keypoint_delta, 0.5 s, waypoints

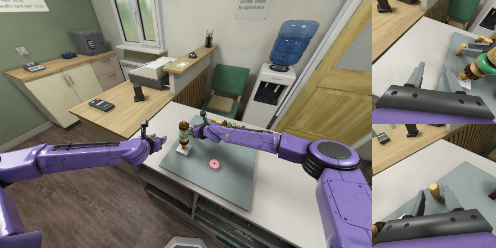R 36 524 523, -45 57 69, 84 0 54, 47. L -133 480 414, 19 58 79, 97 0 -24, 47. Base. Camera 607, 0 68 73, 100 0 0

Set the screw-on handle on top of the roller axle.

R486515524500500501500500501 L500500500 B500500500
